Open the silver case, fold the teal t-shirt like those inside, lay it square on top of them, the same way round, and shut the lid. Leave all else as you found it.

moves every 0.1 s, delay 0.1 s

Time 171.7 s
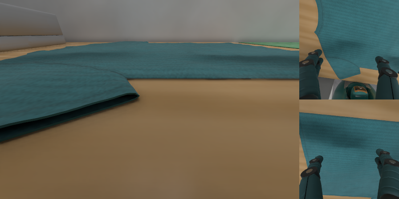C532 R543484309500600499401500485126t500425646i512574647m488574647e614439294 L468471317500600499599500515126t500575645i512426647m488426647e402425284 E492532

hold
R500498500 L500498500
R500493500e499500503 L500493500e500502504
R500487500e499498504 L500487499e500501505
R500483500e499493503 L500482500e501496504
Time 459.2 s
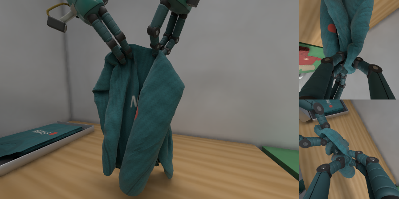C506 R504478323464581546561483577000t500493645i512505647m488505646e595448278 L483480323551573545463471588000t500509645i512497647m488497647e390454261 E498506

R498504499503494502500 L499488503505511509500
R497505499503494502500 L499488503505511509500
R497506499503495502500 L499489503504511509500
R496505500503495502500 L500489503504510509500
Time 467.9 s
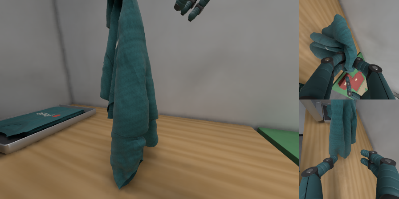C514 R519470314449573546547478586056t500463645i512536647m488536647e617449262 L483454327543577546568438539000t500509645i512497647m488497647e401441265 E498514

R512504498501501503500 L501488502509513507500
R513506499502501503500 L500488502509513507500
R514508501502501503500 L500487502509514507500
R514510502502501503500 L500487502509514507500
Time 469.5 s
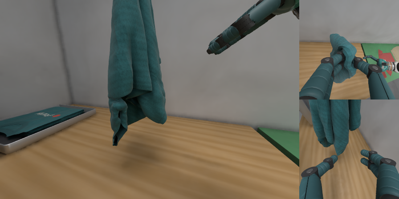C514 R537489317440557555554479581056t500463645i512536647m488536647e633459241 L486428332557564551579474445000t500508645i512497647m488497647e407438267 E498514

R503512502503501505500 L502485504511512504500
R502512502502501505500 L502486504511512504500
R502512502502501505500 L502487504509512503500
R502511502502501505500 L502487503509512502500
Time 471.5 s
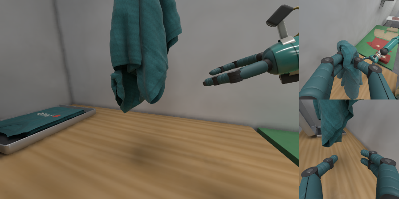C514 R540505320431535564563485576056t500463645i512536647m488536647e637471237 L489412337583545532532509406000t500508645i512497647m488497647e417440273 E498514

L500500501
L500500501500501500500
hold
hold
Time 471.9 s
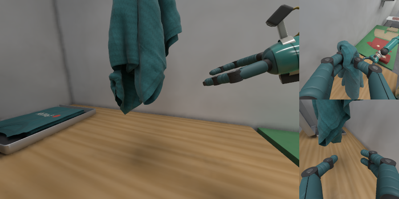C514 R540505320431535564563485576056t500463645i512536647m488536647e637471237 L489412338583545532531509405000t500508645i512497647m488497647e418440273 E498514

hold
hold
E502492
E508472
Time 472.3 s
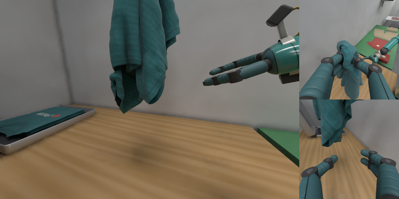C514 R540505320431535564563485576056t500463645i512536647m488536647e637471237 L489412338584545532531508405000t500508645i512497647m488497647e418440273 E498514

E514451
E516443
E513456
hold
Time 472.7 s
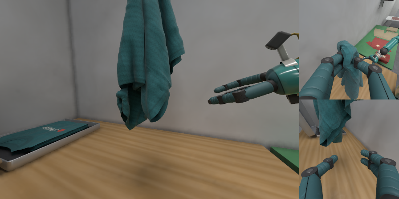C502 R545510319435535568568485572056t500463645i512536647m488536647e637475230 L496416339585545526525508404000t500508645i512497647m488497647e420444279 E501502

hold
hold
hold
hold
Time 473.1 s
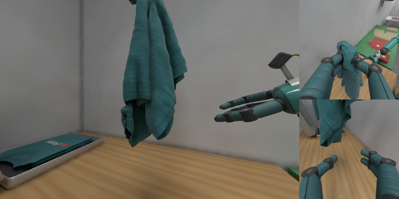C500 R546510318436535568568485571056t500463645i512536647m488536647e637476228 L497417339586545525524508403000t500508645i512497647m488497647e421445280 E502500

hold
hold
hold
hold
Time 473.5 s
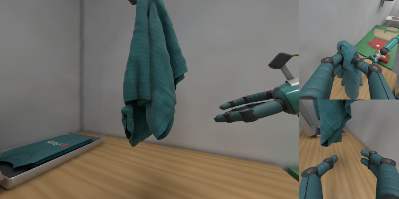C500 R546510318436535568568485571056t500463645i512536647m488536647e637476228 L497417339586545525524508403000t500508645i512497647m488497647e421445280 E502500

hold
hold
hold
hold
hold
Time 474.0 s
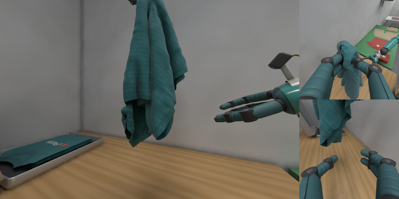C500 R546510318436535568568485571056t500463645i512536647m488536647e637476228 L497417339586545525524508403000t500508645i512497647m488497647e421445280 E502500

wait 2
R499506500501497502500t500496500i500503500m500503500
R499513499501494505500t500492500i500508500m500508500
R499517498502492507500m500507500
R497517498502491508500
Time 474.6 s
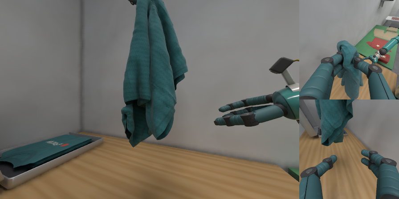C500 R546514318429530564564488576068t500457645i512542647m488542647e637478229 L497417339586545525524508403000t500508645i512497647m488497647e421445280 E502500

R495517499502490509500
R493515500502490510500
R491515499502489510500
R489514499502488511500
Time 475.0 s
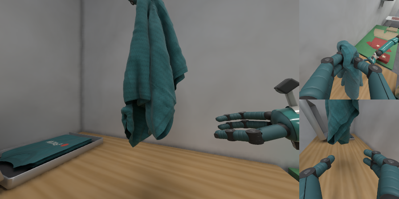C500 R543520318419519555555494583071t500455645i512544647m488543647e636482234 L497417339586545525524508403000t500508645i512497647m488497647e421445280 E502500

R487511500502487511500
R485510500502487511500e491525521
R483508501503487512500e489527521
R481507501503487512500
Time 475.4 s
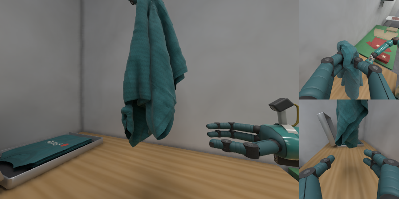C500 R536525317407500537537499593071t500455645i512544647m488543647e632491244 L497417340586545525524508403000t500508645i512497647m488497647e421445281 E502500

R480502502503487512500
R479504501502488512500
R478503502502488512500
R478501502502489511500
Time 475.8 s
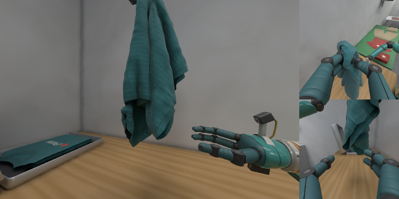C500 R529525317403484521521500598071t500455645i512544647m488543647e623501254 L497417340586545525524508403000t500508645i512497647m488497647e421445280 E502500

R476498502502492507500
R474494502
R472489503
R471487504
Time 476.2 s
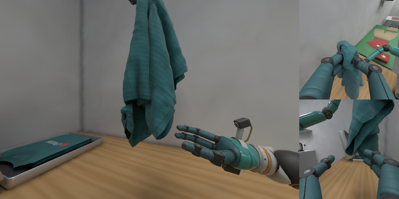C500 R518524318404475511511499599071t500455645i512544647m488543647e616506260 L497416339586545525524508403000t500508645i512497647m488497647e421445280 E502500

R473486504
R477488504
R486492502
hold
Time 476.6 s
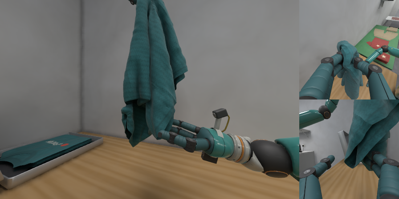C500 R507518320404475511511499599071t500455645i512544647m488543647e613505264 L497416339586545525524508403000t500508645i512497647m488497647e421445280 E502500

hold
hold
hold
hold
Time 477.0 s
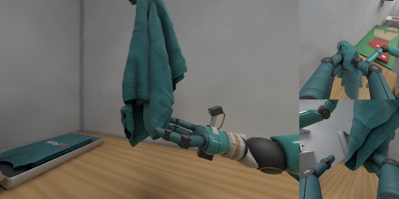C500 R507518320404475511512499599071t500455645i512544647m488543647e613505264 L497416339586545525524508403000t500508645i512497647m488497647e421445280 E502500

hold
hold
hold
hold
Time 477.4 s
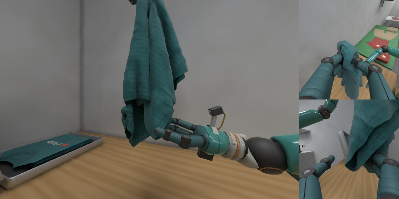C500 R507518320404475511512499599071t500455645i512544647m488543647e613505264 L497416339586545525524508403000t500508645i512497647m488497647e421445280 E502500

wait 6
Rt500505500i500495500m500495500
R499500499
R499499499t500505500i500495500m500495500
R499499499t500505500i500495500m500495500
R499499499t500505500i500495500m500495500
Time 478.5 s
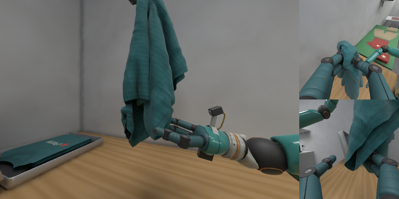C500 R507518319404475511512499599060t500461645i512538647m488538647e613505264 L497416339586545525524508403000t500508645i512497647m488497647e421445280 E502500

Rt500505500i500495500m500495500
R499499499t500505500i500495500m500495500
Rt500505500i500495500m500495500
R499499499t500505500i500495500m500495500
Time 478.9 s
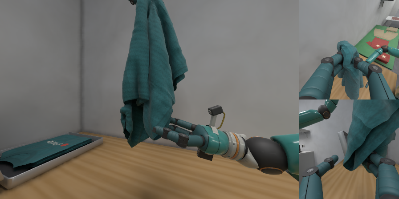C500 R506517319404475511512499599050t500466645i512533647m488533647e613505264 L497416339586545525524508403000t500508645i512497647m488497647e421445280 E502500

Rt500505500i500495500m500495500
Rt500505500i500494500m500495500
Rt500505500i500494500m500495500
Rt500505500i500494500m500495500
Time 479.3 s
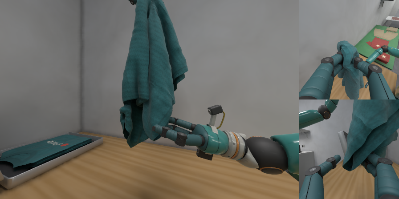C500 R506517319404475511512499599038t500472645i512527647m488528647e613505264 L497416339586545525524508403000t500508645i512497647m488497647e421445280 E502500

Rt500505500i500494500m500495500
Rt500505500i500494500m500495500
Rt500505500i500494500m500495500
Rt500505500i500494500m500495500
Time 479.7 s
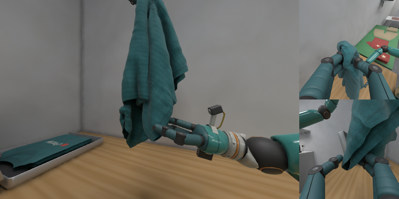C500 R506517319404475511512499599026t500478645i512520647m488522647e613505264 L497416339586545525524508403000t500508645i512497647m488497647e421445280 E502500

Rt500505500i500494500m500495500
Rt500505500i500494500m500495500
Rt500505500i500494500m500495500
Rt500505500i500494500m500495500
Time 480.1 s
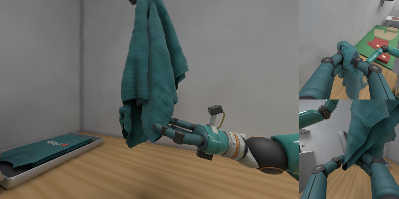C500 R506517319404475511512499599012t500485645i512513647m488515647e613505264 L497416339586545525524508403000t500508645i512497647m488497647e421445280 E502500

Rt500505500i500494500m500495500
Rt500505500i500494499m500495500
Rt500505500i500494499m500495500
Rt500505500i500494500m500495500
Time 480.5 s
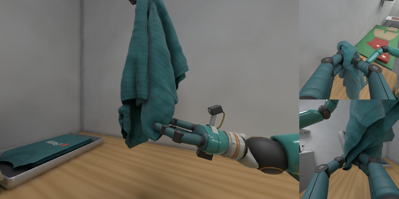C500 R506517319404475511512499599001t500490645i512507647m488510647e613505264 L497416339586545525524508403000t500508645i512497647m488497647e421445280 E502500

Rt500505500i500495500m500494500
Rt500506500i500494500m500494500
Rt500502499i500494498m500494499
Rt500504498i500495498m500497499
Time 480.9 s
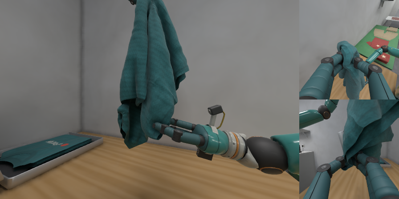C500 R506517319404475511512499599000t500491647i512506649m488507648e613505264 L497416339586545525524508403000t500508645i512497647m488497647e421445280 E502500

Rt500516492i500485493m500488494
Rt500528485i500477488m500480489
Rt500534478i500472483m500475485
hold
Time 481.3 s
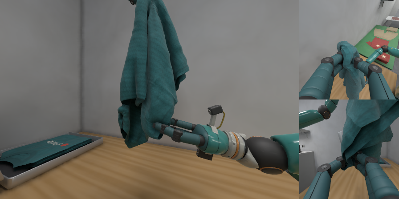C500 R506517319404475511512500599000t500494646i512505648m488504647e613505264 L497416339586545525524508403000t500508645i512497647m488497647e421445280 E502500

hold
hold
Rt500531479
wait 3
R504500499500503499500 L497502501
R509499499499506498500 L495504502
R512499498498508497500 L493505503500500499500
